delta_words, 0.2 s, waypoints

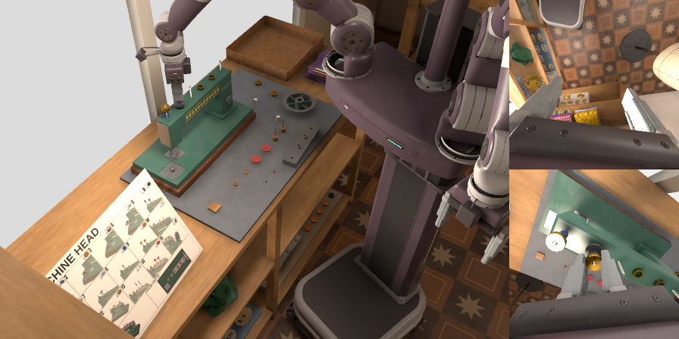R -233 963 1200, -1 100 1, -12 -1 99, 23. L 387 799 567, 0 100 0, 61 0 -79, 94. Base. Camera 1230, -1 73 68, 100 1 0

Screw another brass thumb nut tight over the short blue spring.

R right 1 tipaway 0 open 10 L right 0 tipaway 0 B500500501
